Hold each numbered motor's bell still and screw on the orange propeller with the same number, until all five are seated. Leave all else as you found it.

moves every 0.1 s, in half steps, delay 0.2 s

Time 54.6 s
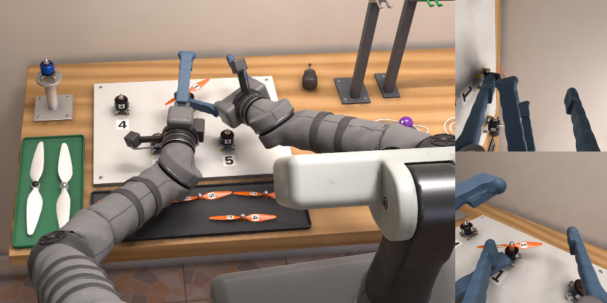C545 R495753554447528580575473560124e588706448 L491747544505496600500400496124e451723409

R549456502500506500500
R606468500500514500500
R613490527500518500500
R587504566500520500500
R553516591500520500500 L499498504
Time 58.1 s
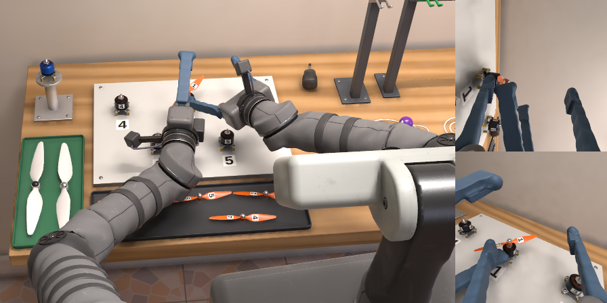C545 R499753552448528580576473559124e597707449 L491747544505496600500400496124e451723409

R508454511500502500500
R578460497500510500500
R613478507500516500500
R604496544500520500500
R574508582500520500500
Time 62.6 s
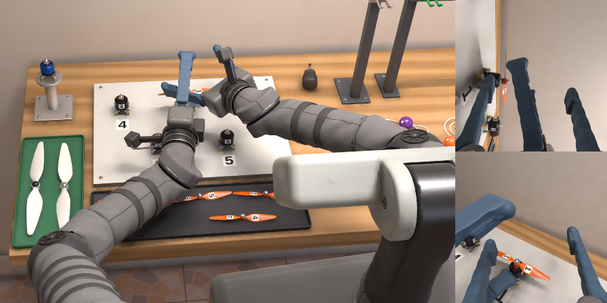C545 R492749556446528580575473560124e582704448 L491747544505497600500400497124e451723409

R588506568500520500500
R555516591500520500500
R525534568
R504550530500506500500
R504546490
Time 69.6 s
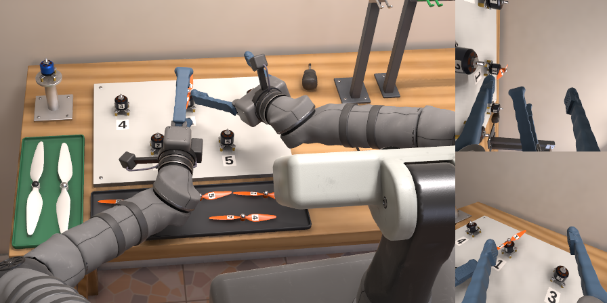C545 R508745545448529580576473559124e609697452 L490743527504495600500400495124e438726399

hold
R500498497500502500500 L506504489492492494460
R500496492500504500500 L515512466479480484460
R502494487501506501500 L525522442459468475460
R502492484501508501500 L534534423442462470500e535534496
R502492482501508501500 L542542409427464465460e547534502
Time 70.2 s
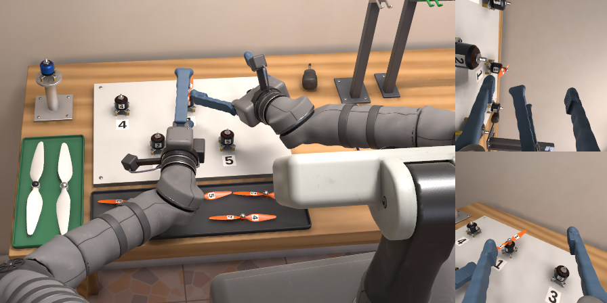C545 R508745544449529581577473558124e609698452 L491744524498501600495400501120e439728397

R500490480500508500500 L551548397413472462460e555530511
R499492476500510500500 L559550392403488458460e551520515
R495490474501510501500 L565550389397504452466e537504520
R495492472501510501500 L571544389399524445500e515490519
R492492472501510501500 L575540391405540439500
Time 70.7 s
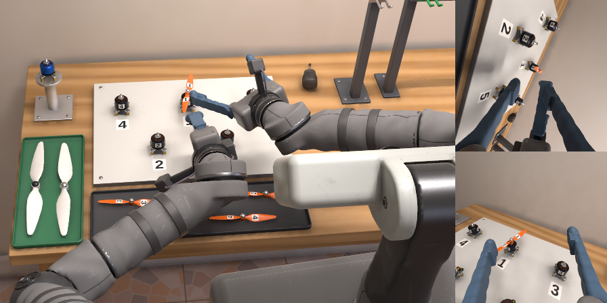C545 R508743540454528584581474553124e610698452 L500752506486555582466419548025e448733399

R492492472501510501500 L578534393416556434500
R492492472503510500500 L575528396430564428500
R493492473503510500500 L570524406446566424500e486514477
R493494476501508501500 L563524416460564425500e505530473
R495496480501506501500 L549518438474550436500
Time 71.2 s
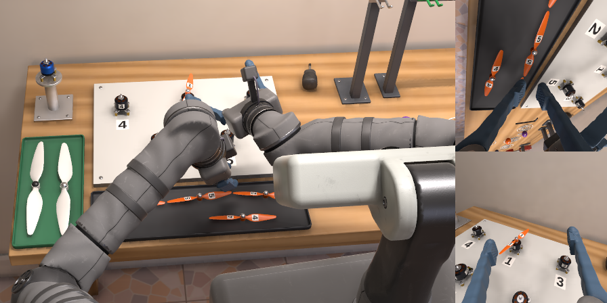C545 R507741535459527587584474548124e609700451 L513761486531588537466473590020e446731399

L529510464488530459500
L513504485495514480500
hold
hold
hold
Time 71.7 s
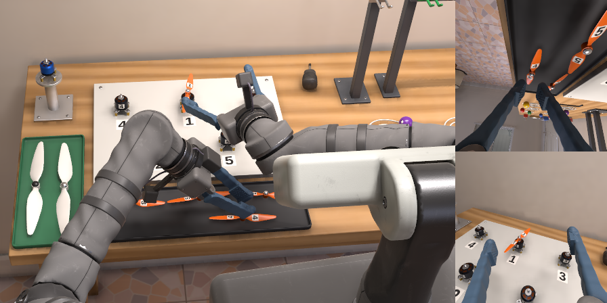C545 R506741531462526589586474544124e608702451 L522764474569573506492499600020e447736395

L501518499500498500500
L500532497
L500538497
L501530499500498500500
L501518499
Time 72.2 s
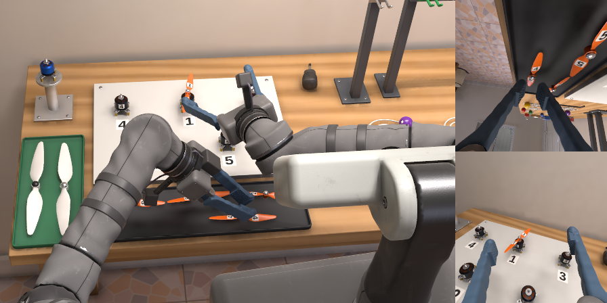C545 R506741531462526589586474544124e608702451 L522767474569572506492500600020e447738394

hold
L500504500
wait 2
L500502500500500500490
L500502500500500500490
L500502500500500500490
hold
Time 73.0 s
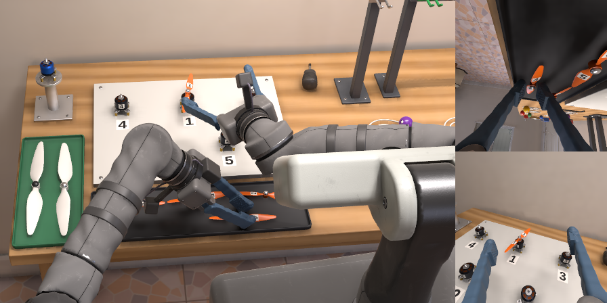C545 R506741531462526589586474544124e608702451 L523770474569572506491500600020e448739393

L500502500500500500485
hold
L500498500
R496500501 L500484500
R493500501 L496466504499498501500
R489500503 L473456524490486501500
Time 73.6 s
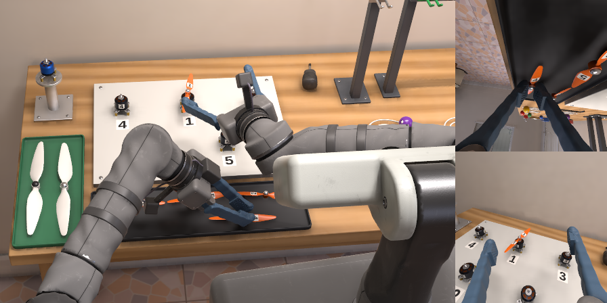C545 R506741531462526589586474544124e608702451 L523770474569572506491500600010e448739393

R486500503 L446454547480472503500
R484502504 L417456573470458504500
R484502504 L400458586466448508500
R486502503 L388460598466438511500
R486500503 L383462603470430515500
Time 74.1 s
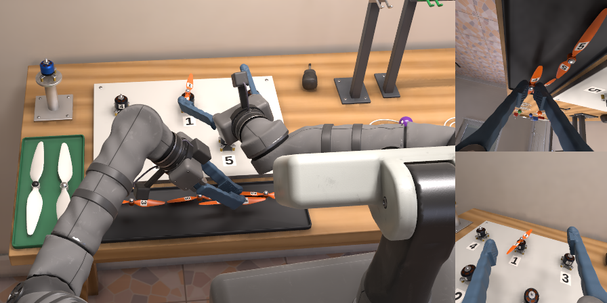C545 R504741532462526589586474544124e606702451 L516763480567573508479509597010e444732397

R483500503 L377464606474422519500
R483500503 L376464607480416522500
R483502503 L373466607488410522500
R483502503 L373468607498408524500
R480504503 L373474607508406526500
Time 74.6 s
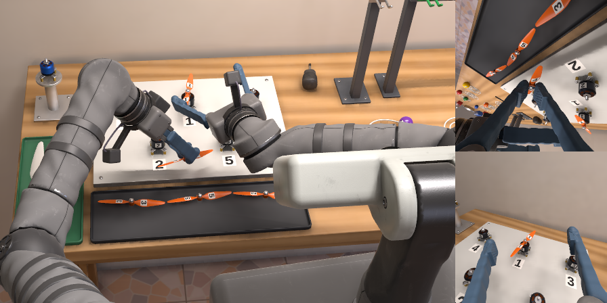C545 R500741532462526589586474544124e602703451 L489754503549584523430523567010e440714408

R477506500 L376480605518406524500
R479508498 L380486600528410523500
R477508497 L384488596537416520500
R479508498 L394490586544424519500
R483508500 L409490575544436516500
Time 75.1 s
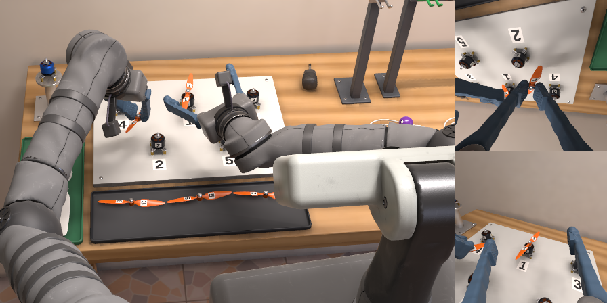C545 R496742533462526589586474544124e598703450 L466750522516587547402509516010e440709411

R487504498 L440494550534456512500
R493502498 L470496526
hold
hold
L500500500501500501500
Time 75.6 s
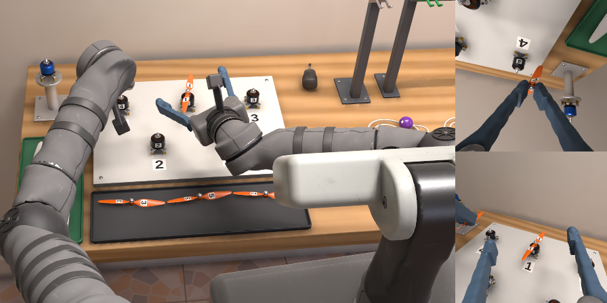C545 R493743532462526589586474544124e594704450 L449748536484573566403501476010e442711411

hold
hold
L517512526
L533524549
L540534558
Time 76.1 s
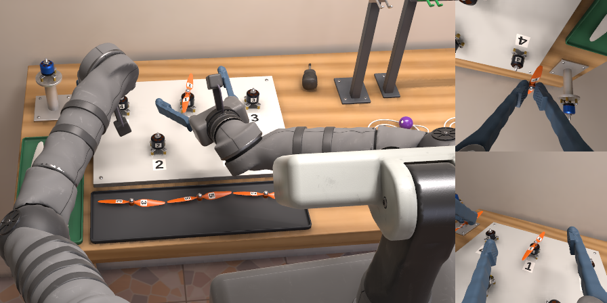C545 R493743532462526589586474544124e594704450 L449748536483572568403500475010e442711411

L535536550
L521528533
L512518519
L504510507
hold
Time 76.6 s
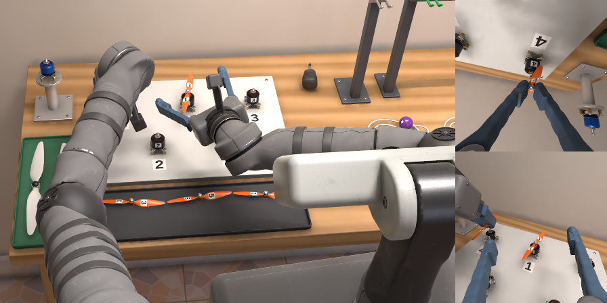C545 R493743532462526589586474544124e594704450 L455755546483572567403500475010e455708419

hold
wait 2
L500502500
L500504500
L501508499
L501510499
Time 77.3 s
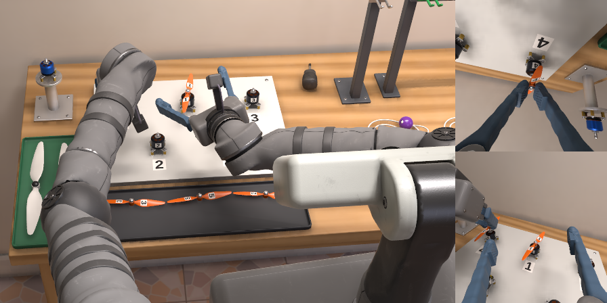C545 R493743532462526589586474544124e594704450 L456756546483572568403500475010e456708419

L500510500
L500508500
L501510499
L501508499497502500500
L503504500497514500500
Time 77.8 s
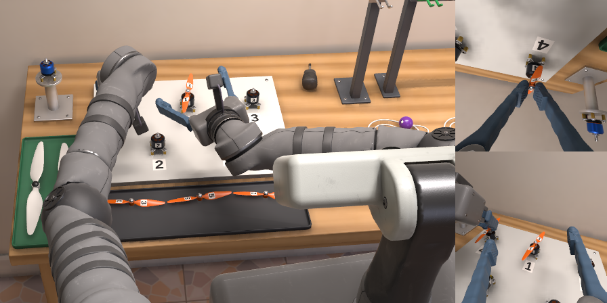C545 R493743532462526589586474544124e594704450 L456757546483571568403500475010e456708419

L503504500497530500500
L504504499500544500500
L504504499500548500500
L504504499500536500500
hold
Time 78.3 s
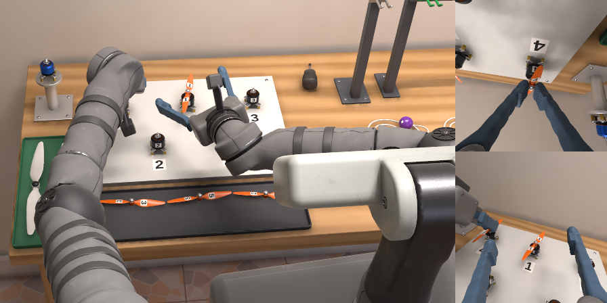C545 R493743532462526589586474544124e594704450 L456757546495572569400500492010e454708418

hold
hold
L500504500500502500500
hold
hold
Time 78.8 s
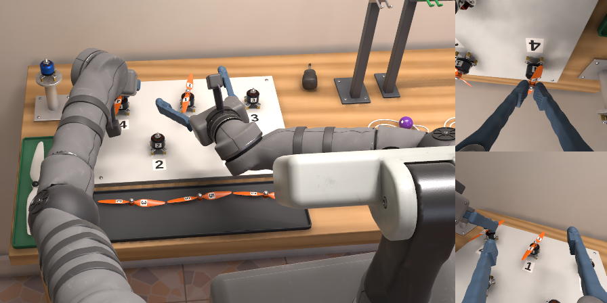C545 R493743532462526589586474544124e594704450 L457757546503572569400500505010e452708418

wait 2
L500504500500500500540
L500504500500500500540
L500504500500500500540
L500504500500500500540
L500502500500500500540
L501498499500500500540
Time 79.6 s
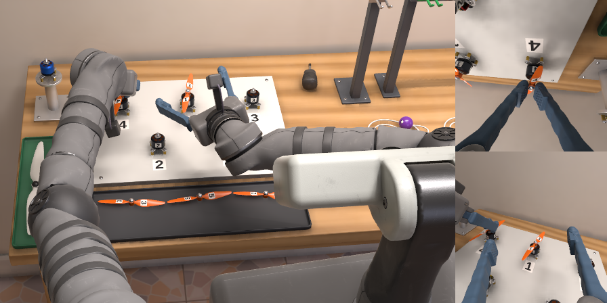C545 R493743532462526589586474544124e594704450 L457758546504572569400500505019e452708418

L500498500500500500526
L500500500
hold
hold
R500500503 L500490500
R498502510500502500500 L500472500
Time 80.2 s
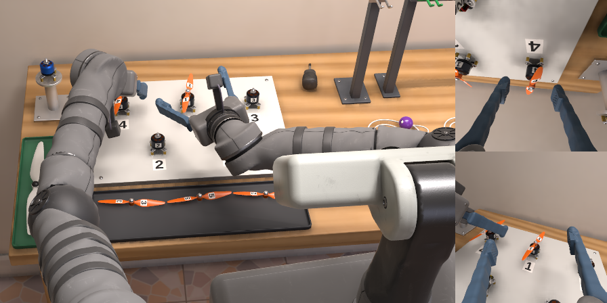C545 R493743532462526589586474544124e594704450 L457758546504572569400500505076e452708418

R500504517 L497464494506504509500
R500506523 L497472483515512524500
R500506525 L496490467526522541500
R498506527500502500500 L499504456535532556500
R497506528 L501510449540540564500
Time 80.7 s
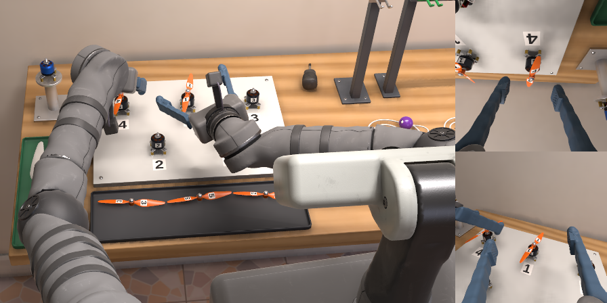C545 R493744536463526589586474543124e592704449 L456753544500567574401489510076e446711413

R498506530 L504514446543546573500
R497506531500502500500 L502512445544550577500
R495508530 L501510446544554583500
R495508530501502501500 L495506449543558584500
R497508531501502501500 L488500453541560583500
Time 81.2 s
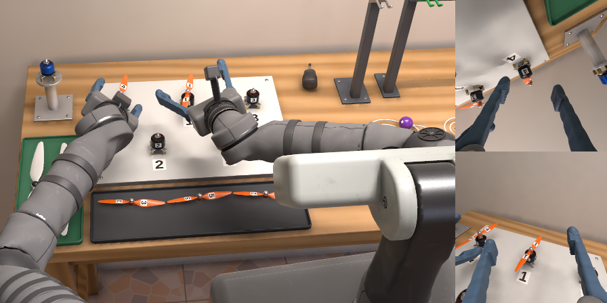C545 R492745541464526590587474542124e589704449 L456755535497545589422443526076e434721399

R495508530500502500500 L482494459540558578500
R497508531500504500500 L476492464537556573500
R494508531 L475490471535554564500
R495508532 L476490478530550557500
R495508530500502500500 L485494493525538543500
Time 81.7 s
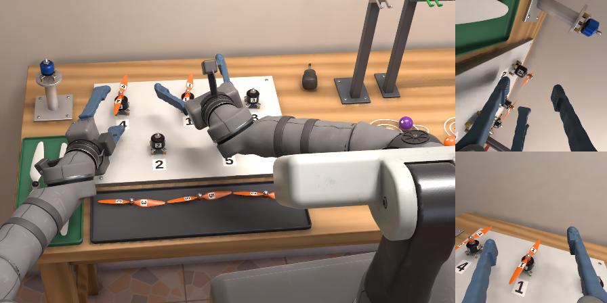C545 R491747548465525590588474541124e582704447 L452754526517521596478406524076e423724385

R497506531 L497498514515524524500
R495508530 L511500537
R495506530500502500500 L522500560
R495506527 L525504571
R495504524 L525504574
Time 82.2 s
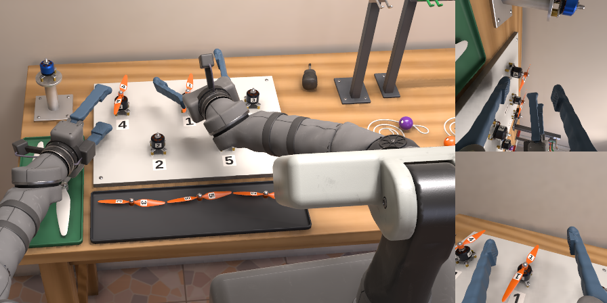C545 R490748554466525591588474540124e574704445 L451753528533514593504401513076e424724385

R497504517500502500500 L519504560
L512502536499498501500
hold
hold
hold
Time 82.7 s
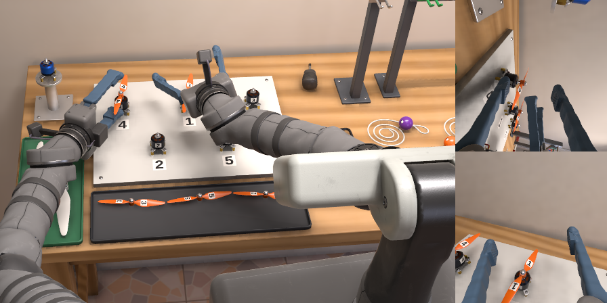C545 R490749558467525591588474539124e564705440 L455754540533514593504401513076e435723398

hold
L500500500
hold
L503500500
L511500497
R500502500 L520500495
R499516493 L521498502
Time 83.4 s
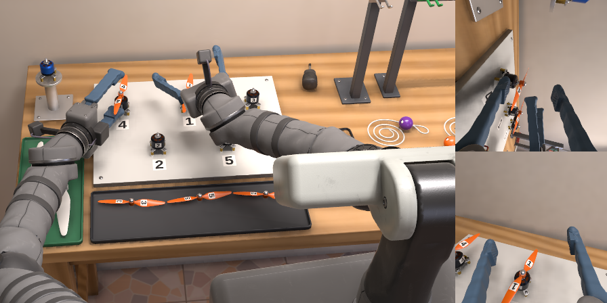C545 R490749558468525591589474539124e563705440 L455754540533514593505401513076e435723399

R490528481499498499500 L518496507
R454524453497492497500 L513496510
R412512424499484499500
R372502409500480500500
R361500409500478500500
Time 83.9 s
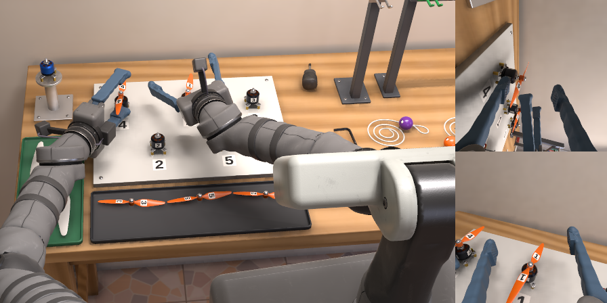C545 R486753554466526590587474541124e563706439 L459753540533515593505401514076e435723399

R392498435
R448496472 L498498507
R510478521503502503500 L481498512
R556460560504510504500 L466498517
R591464582504514504500 L466500511
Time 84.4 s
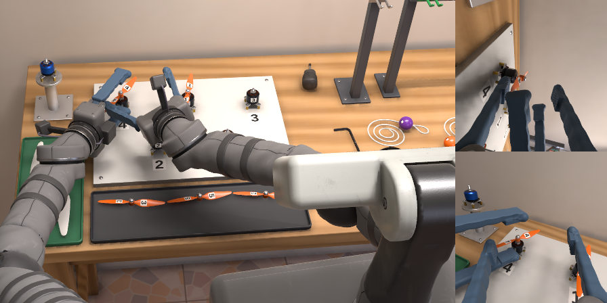C545 R466752541456526586583474550124e554706433 L458753541532515593505401515076e435722399

R608480585501518501500 L480502500
R608504571500516500500 L507502490
R594514554499514499500 L528502483
R563514533 L531500486
R532510516
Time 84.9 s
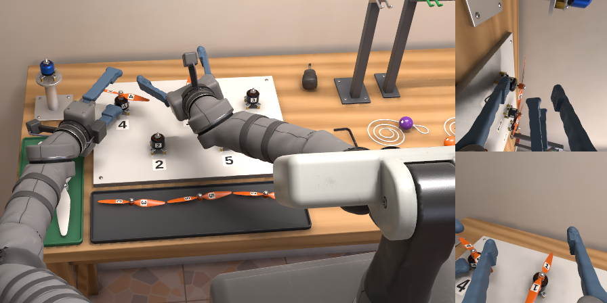C545 R484748555465524590588474541124e560705438 L455754541533515593505401514076e436722400

R511504506
hold
hold
hold
R497516491499500499500 L504498507
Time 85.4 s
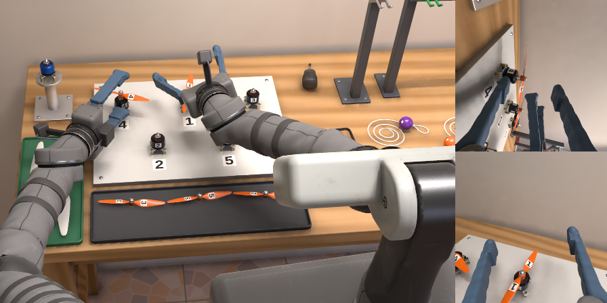C545 R490749558467525591588474539124e563705439 L458754540533514593505401513076e435723398

R489528480497498497500 L508496511
R453526451497492497500e504504501
R412512424499486499500 L504498507
R374502408500480500500
R360500408500478500500
R393500436
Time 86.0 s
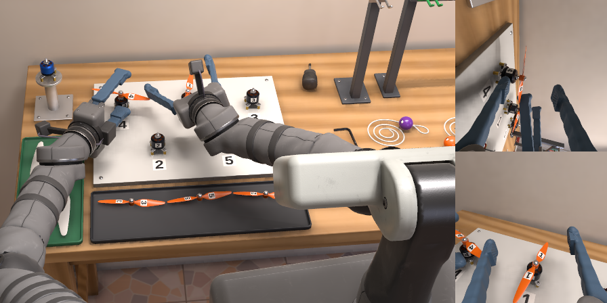C545 R483753552464526590587473542124e563706439 L458753540533515593505401514076e435723399

R448496472 L503498506
R511476523501502501500 L486498511
R556460560504510504500 L469498517
R590462580504516504500 L466500511
R609482583501518501500 L479502501
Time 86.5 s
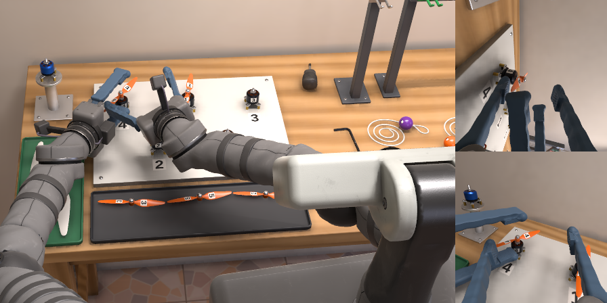C545 R466752541457526586583473550124e554706433 L458753541532515593505401514076e435722399

R608504571500516500500 L507502490
R594516554499514499500 L530502485
R562530526496508499500 L534498492
R523536497496502499500 L527498502
R467528460497494497500 L513496507
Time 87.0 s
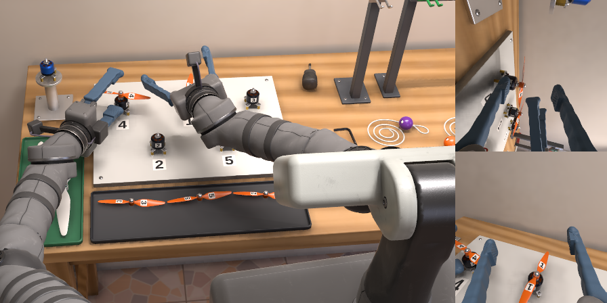C545 R487749557467524591588474539124e562705439 L456754540533514593505401514076e435723399

R413514425499486499500
R372502409500480500500
R358498409500478500500
R392498435
R447496471 L501498507
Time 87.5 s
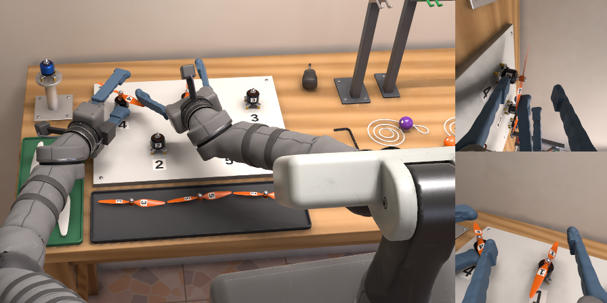C545 R478753548462526589585474545124e562707438 L458754540532515593505401514076e435723399

R512478521503502503500 L484498513
R556460560504510504500 L467498518
R590464580503514503500 L466500511
R608482585501518501500 L480500500
R609502572500516500500 L507502490
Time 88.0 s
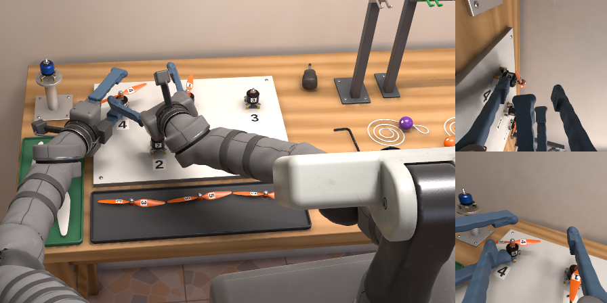C545 R470749546459524588584474547124e556705436 L455754542533515593505401515075e436721401

R594514554499514499500 L528502483
R563514533 L531500486
R532510516
hold
L501500499
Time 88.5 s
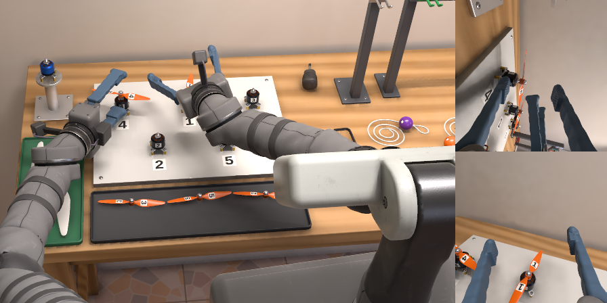C545 R489749558467525591588474539124e563705439 L457754540533514593505401514076e435723398

hold
hold
R497516491499500499500 L506498506
R489528480497498497500 L508496511
R453526451499492499500e503504500
